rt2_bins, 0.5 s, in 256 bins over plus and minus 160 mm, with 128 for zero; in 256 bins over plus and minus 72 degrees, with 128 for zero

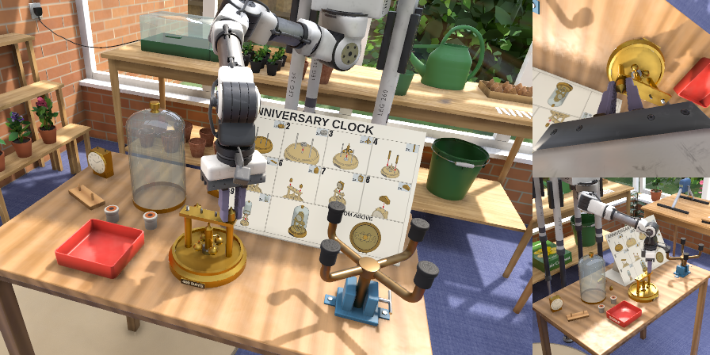R 849 -33 132, 0 -1 -100, 73 -68 1, 18. Base. Camera 1404 226 567, -82 -29 -50, -38 92 9

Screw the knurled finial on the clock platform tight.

0 128 128 128 128 128 147 179 128 128 128
